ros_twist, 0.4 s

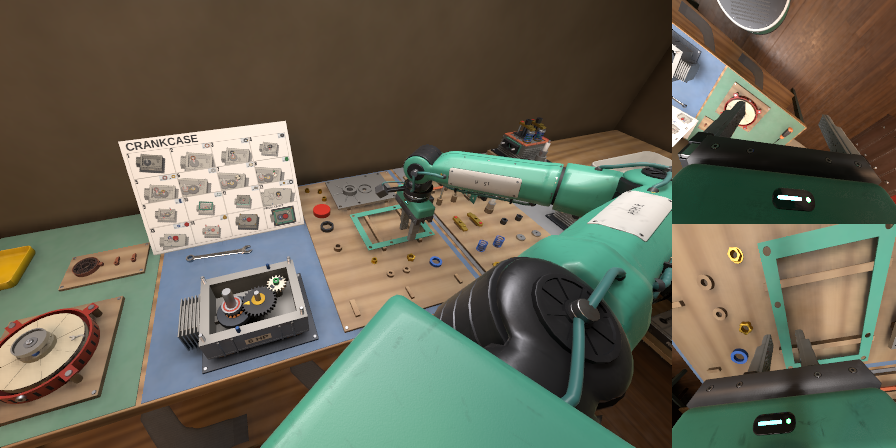R 342 -628 44, 1 0 -100, 86 -52 0, 34. L 465 315 428, 0 0 -100, 0 100 0, 110. Base. Head -49 42. Camera 108 -64 598, 49 -55 -68, -75 -66 0

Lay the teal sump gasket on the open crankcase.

right_twist: {linear: {x: 0.000, y: 0.003, z: 0.000}, angular: {x: 0.00, y: 0.00, z: 0.00}}
right_gripper: {position: 0.034}
left_twist: {linear: {x: 0.000, y: 0.000, z: 0.000}, angular: {x: 0.00, y: 0.00, z: 0.00}}
left_gripper: {position: 0.110}
cmd_vel: {linear: {x: 0.000, y: 0.000}, angular: {z: 0.000}}
head: {pan: 0.00, tilt: 0.00}
